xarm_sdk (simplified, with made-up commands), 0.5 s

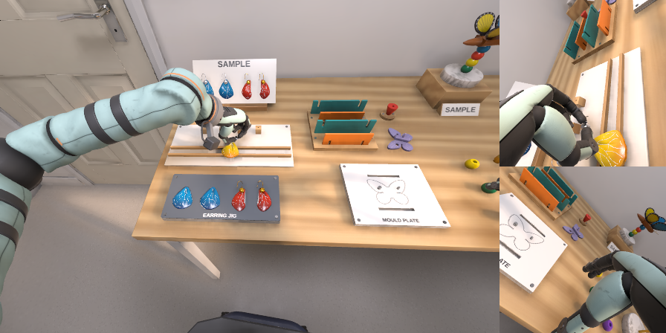R 418 -373 92, 0 0 -100, 100 0 0, 81, tips 13 -10 103, 18 89 104, 3 90 105. L 576 113 42, 7 3 -100, -76 65 -3, 2, tips 14 -28 90, 15 -48 91, 6 -37 56. Base. Head 9 38. Camera 223 12 426, 57 12 -81, 14 -99 -4
right.set_servo_cartesian([418.3, -373.2, 92.0, 180.0, -0.1, 89.9])
right.set_gripper_position(850)
right.move_thumb(12.6, -10.3, 103.3)
right.move_index(17.8, 89.0, 104.3)
right.move_middle(3.4, 89.6, 105.3)
left.set_servo_cartesian([575.7, 113.3, 42.1, -178.4, 3.9, -130.7])
left.set_gripper_position(22)
left.move_thumb(14.3, -27.8, 89.8)
left.move_index(15.4, -48.2, 91.3)
left.move_middle(5.6, -36.8, 55.6)
base.move(0.0, 0.0, 0.0)
head.move(8.7, 37.9)

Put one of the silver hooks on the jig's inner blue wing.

right.set_servo_cartesian([418.3, -373.0, 92.1, 180.0, -0.1, 89.9])
left.set_servo_cartesian([542.2, 123.6, 41.2, -177.4, 2.8, -152.4])
left.set_gripper_position(0)
left.move_thumb(14.5, -29.9, 89.0)
left.move_index(16.3, -45.2, 90.3)
left.move_middle(5.6, -36.8, 56.2)
head.move(8.6, 37.9)
